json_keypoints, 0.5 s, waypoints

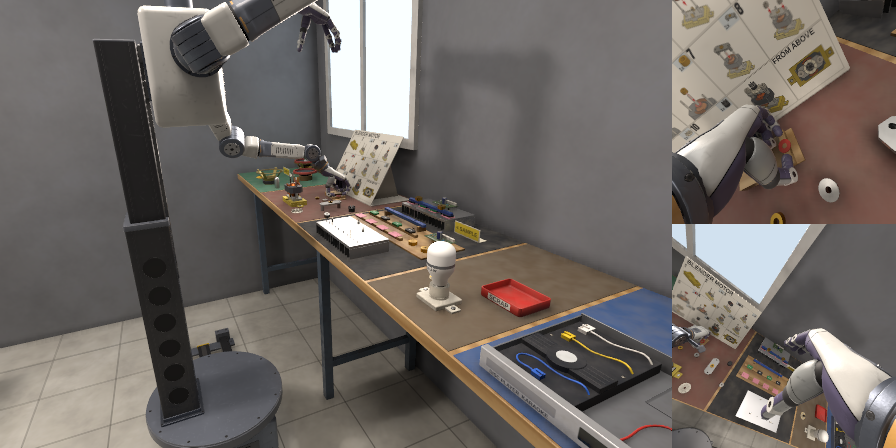R 449 47 1373, 0 0 -100, 100 0 0, 96, tips 15 -12 123, 21 106 124, 4 106 125, -13 107 122, -28 104 102. L 619 298 811, -1 -10 -99, -100 7 1, 18, tips 17 -23 106, 17 -70 107, 6 -43 74, -10 -40 66, -21 -39 60. Camera -48 -1209 1237, 38 87 -31, 91 -40 -3
{"right": {"points": [448.7, 47.1, 1492.7, 390.7, 47.3, 1372.7, 506.7, 47.2, 1372.7], "thumb": [14.9, -12.0, 123.1], "index": [21.1, 105.6, 124.2], "middle": [3.9, 106.3, 125.3], "ring": [-12.6, 106.7, 121.6], "little": [-28.1, 104.3, 102.2]}, "left": {"points": [620.8, 311.0, 930.6, 600.0, 299.7, 811.4, 638.1, 297.2, 811.1], "thumb": [16.7, -23.5, 106.1], "index": [17.1, -70.1, 107.2], "middle": [6.3, -43.4, 74.3], "ring": [-9.5, -40.4, 66.0], "little": [-20.9, -38.7, 59.6]}}

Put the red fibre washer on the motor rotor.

{"right": {"points": [448.9, 47.1, 1492.8, 390.9, 47.3, 1372.8, 506.9, 47.2, 1372.8]}, "left": {"points": [620.8, 311.3, 930.4, 603.6, 299.8, 811.2, 634.3, 297.8, 811.0], "thumb": [17.7, -28.5, 106.1], "index": [17.9, -64.6, 107.7], "middle": [6.3, -43.4, 74.4], "ring": [-9.6, -40.4, 65.9], "little": [-20.6, -38.6, 59.6]}}
